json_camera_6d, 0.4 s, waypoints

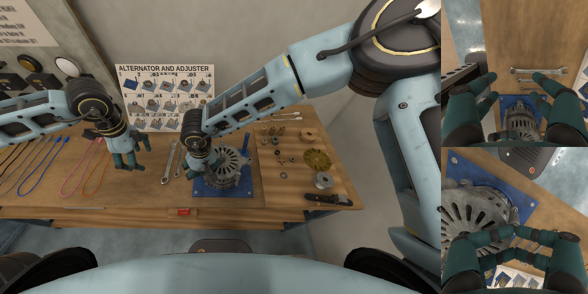R -60 76 520, -4 52 85, -88 39 -28, 0, tips 19 -8 109, 19 8 109, -19 5 107, -19 -4 107. L -258 33 484, 0 58 82, 1 -82 58, 55, tips 19 35 132, 19 -36 131, -19 -35 131, -19 35 131. Base. Head 0 54. Camera 577, 0 -58 -81
{"right": {"position": [-0.060, 0.076, 0.520], "rotation": [0.472, 0.763, -0.442, -0.881, 0.385, -0.276], "gripper": 0.000, "thumb": [0.019, -0.008, 0.109], "index": [0.019, 0.008, 0.109], "middle": [-0.019, 0.005, 0.107], "ring": [-0.019, -0.004, 0.107]}, "left": {"position": [-0.258, 0.033, 0.484], "rotation": [-1.000, -0.005, 0.002, 0.005, -0.818, 0.576], "gripper": 0.055, "thumb": [0.019, 0.035, 0.132], "index": [0.019, -0.036, 0.131], "middle": [-0.019, -0.035, 0.131], "ring": [-0.019, 0.035, 0.131]}, "base": [0.000, 0.000, 0.000], "head": [0.001, 0.950]}

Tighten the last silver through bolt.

{"right": {"position": [-0.059, 0.078, 0.521], "rotation": [0.470, 0.765, -0.441, -0.882, 0.384, -0.273], "gripper": 0.008, "thumb": [0.019, -0.013, 0.109], "index": [0.019, 0.013, 0.109], "middle": [-0.019, 0.009, 0.106], "ring": [-0.019, -0.009, 0.107]}, "left": {"position": [-0.258, 0.034, 0.483], "rotation": [-1.000, -0.005, 0.002, 0.005, -0.818, 0.576], "gripper": 0.055, "thumb": [0.019, 0.036, 0.131], "index": [0.019, -0.035, 0.131], "middle": [-0.019, -0.035, 0.131], "ring": [-0.019, 0.034, 0.131]}, "base": [0.000, 0.000, 0.000], "head": [0.000, 0.950]}
